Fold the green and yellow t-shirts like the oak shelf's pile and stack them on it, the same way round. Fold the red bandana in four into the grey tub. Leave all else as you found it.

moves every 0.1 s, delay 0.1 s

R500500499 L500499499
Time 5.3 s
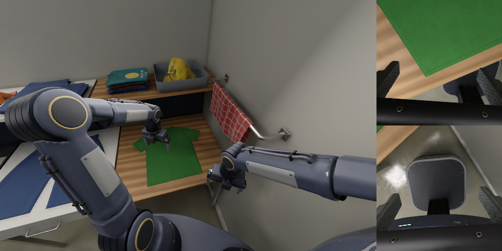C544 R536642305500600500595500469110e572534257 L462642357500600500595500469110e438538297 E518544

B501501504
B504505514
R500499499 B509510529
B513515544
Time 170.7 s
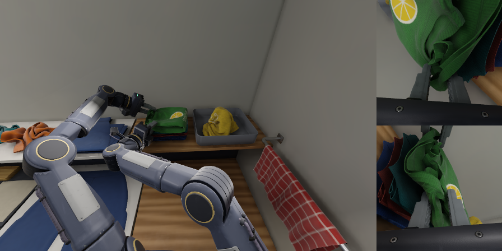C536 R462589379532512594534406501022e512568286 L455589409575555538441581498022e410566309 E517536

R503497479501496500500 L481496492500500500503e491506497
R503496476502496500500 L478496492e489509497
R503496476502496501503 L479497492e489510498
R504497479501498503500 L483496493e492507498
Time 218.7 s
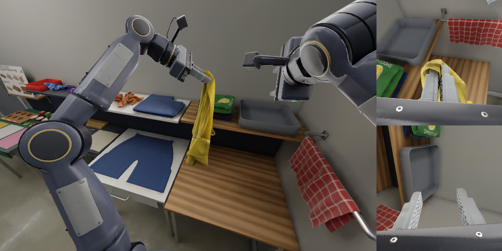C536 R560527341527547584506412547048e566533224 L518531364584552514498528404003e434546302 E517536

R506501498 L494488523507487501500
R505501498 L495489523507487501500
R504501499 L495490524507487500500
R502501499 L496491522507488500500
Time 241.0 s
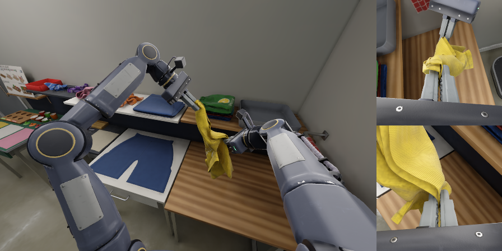C536 R541593355469569566577478560003e532536245 L510558360570572494455536418003e430550306 E517536

R522491486495493489500 L501514496504491510500
R521491486496493489500 L502514496504491509500
R521490487496494488500 L502515495504491509500
R521491487496494488500e499501502 L501514496504491509500
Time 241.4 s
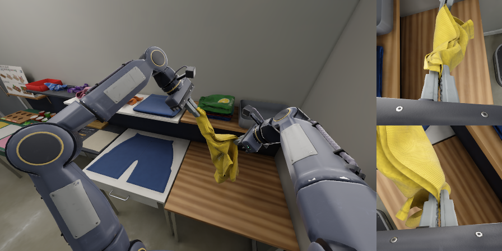C536 R550590350474578558567471569003e534536245 L510565359559580506461536415003e430546299 E517536

R521491486495493488500e499501503 L501514496504491510500
R521491486495493488500e501500503 L501514496504491510500
R521490487495493488500e502500502 L502514496504491509500
R521491487496493489500e502500502 L501514496504491509500
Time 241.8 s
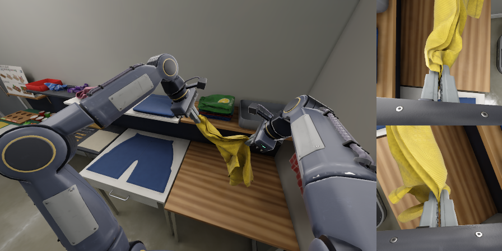C536 R558586345483585550554466577003e534536245 L511571358546587518467535412003e431543294 E517536

R521491486496493489500 L501515496504491509500
R521491486495493488500 L501514495504491510500
R521491486495493488500 L501514496504491510500
R520491487496494489500 L501513496504492509500
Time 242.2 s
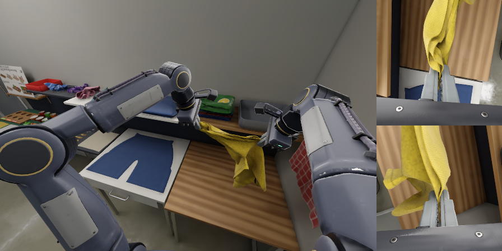C536 R567582340494590543540463584003e535536245 L511577357531591528474537411003e433542292 E517536

R513494492497497493500 L501509497
L500502498501498502500
L499500499
hold
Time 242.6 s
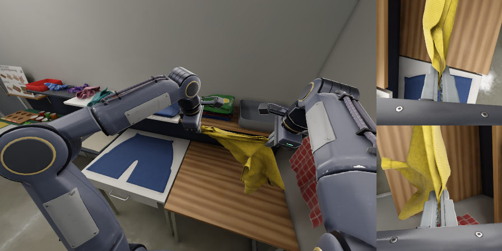C536 R571581338499592539534463587003e535536246 L511580357523592532477538410003e435541293 E517536

R500499498
hold
hold
L499499499
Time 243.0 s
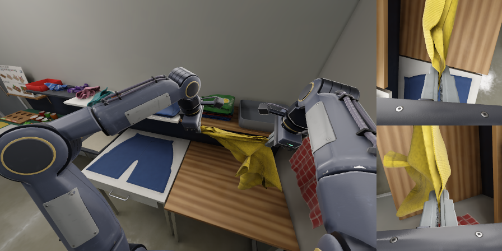C536 R571581337499592539534463587003e535536245 L511580357523592532477537410003e435541293 E517536

hold
hold
hold
hold
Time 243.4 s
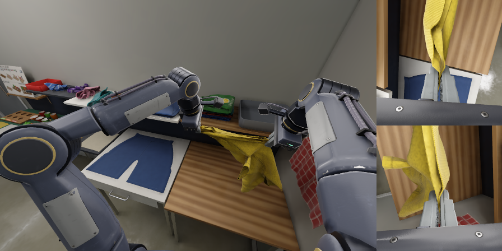C536 R571581338499592539534463587003e535535245 L511580357524592532477537410003e435541293 E517536

hold
hold
hold
hold
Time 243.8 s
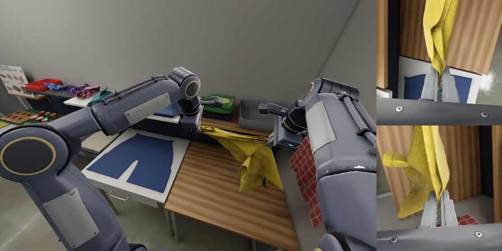C536 R571581338499592539534463587003e535535245 L511580357524592532477537410003e435541293 E517536

hold
hold
hold
hold
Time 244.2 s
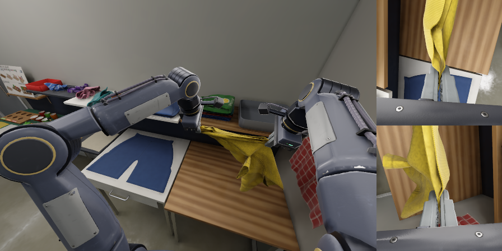C536 R571581338499592539534463587003e535535245 L511580357524592532477537410003e435541293 E517536

hold
hold
hold
hold
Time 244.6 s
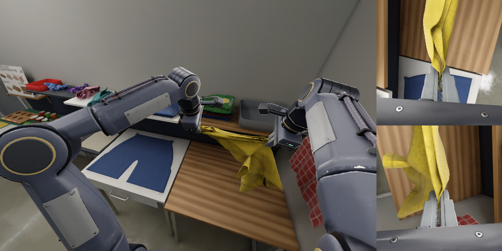C536 R571581338499592539534463587003e535535245 L511580357524592532477537410003e435541293 E517536

hold
hold
hold
hold
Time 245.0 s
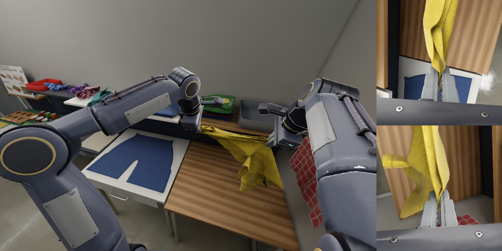C536 R571581338499592539534463587003e535535245 L511580357524592532477537410003e435541293 E517536

hold
hold
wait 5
R502499498501499501508
R504499498
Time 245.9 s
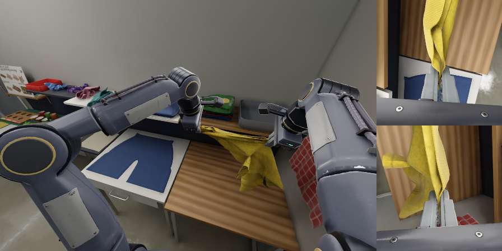C536 R571581338499592539534463587003e535535245 L511580357524592532477537410003e435541293 E517536

R505499497501500502500
R505499497501500502500
R505499497501500502500
R505499497
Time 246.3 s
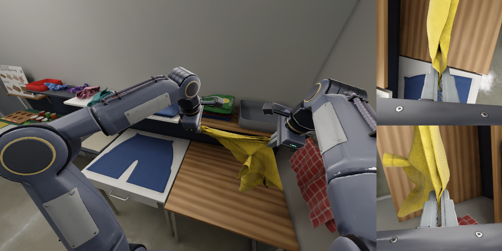C536 R573580337496591541534463586003e538535244 L511580357524592532477537410003e435541293 E517536

R505500497500500502500
R505499497501500502500
R505499497501500502500
R505499497501500502500
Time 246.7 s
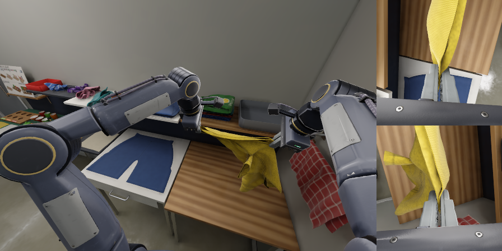C536 R574581337494591541535463586003e540534244 L511580357524592532477537410003e435541293 E517536

R504499497
R505499497501500501500
R505499497501500502500e503500502
R505499497e503500502
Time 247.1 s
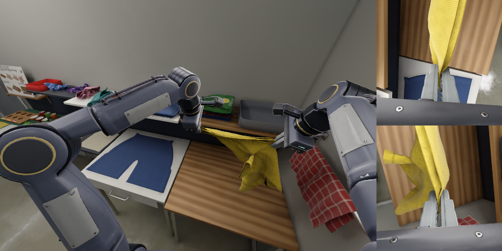C536 R576580336491590542536463586003e542534243 L511580357524592532477537410003e435541293 E517536

R504499498500500501500
hold
hold
hold
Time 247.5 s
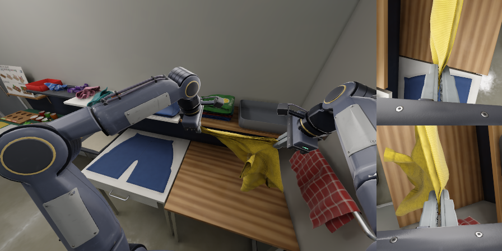C536 R577580336489590543536464586003e543534244 L511580357524592532477537410003e435541293 E517536

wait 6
R501499498500500500509
hold
R502498498
hold
hold
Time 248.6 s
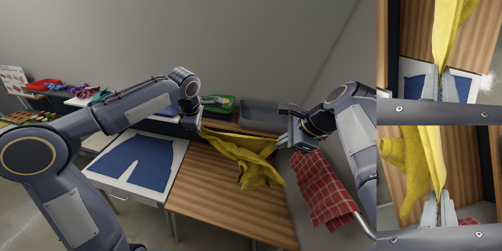C536 R578580336489590543536464586003e543534244 L511580357524592532477537410003e435541293 E517536

R500499498
hold
R501499498501501501500
hold
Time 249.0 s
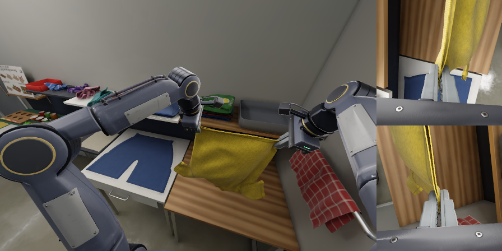C536 R578580335489590543536464586003e544534244 L511580357523592532477537410003e435541293 E517536

hold
hold
hold
hold
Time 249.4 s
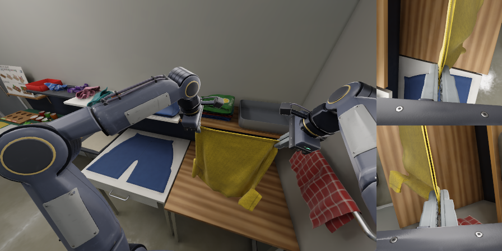C536 R578580335489589543537463585003e544534243 L511580357523592532477537410003e435541293 E517536

hold
hold
hold
hold
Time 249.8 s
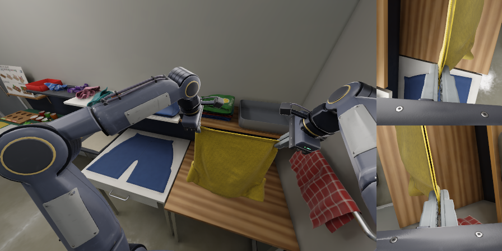C536 R578580335489589543537463585003e544534243 L511580357523592532477537410003e435541293 E517536

hold
hold
hold
hold
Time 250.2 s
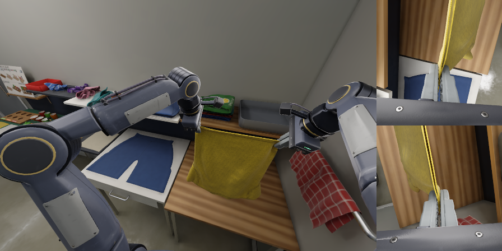C536 R578580335489589543537463585003e544534243 L511580357523592532477537410003e435541293 E517536

hold
hold
hold
hold
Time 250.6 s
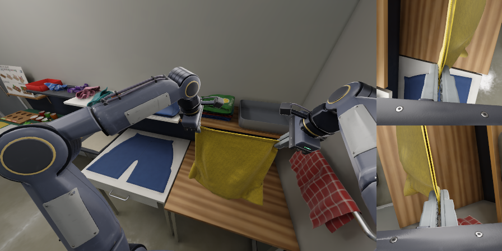C536 R578580335489589543537463585003e544534243 L511580357523592532477537410003e435541293 E517536

hold
hold
hold
hold
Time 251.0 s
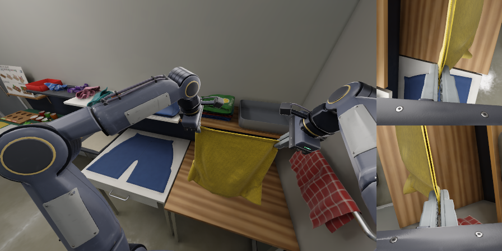C536 R578580335489589543537463585003e544534243 L511580357523592532477537410003e435541293 E517536

hold
hold
hold
hold
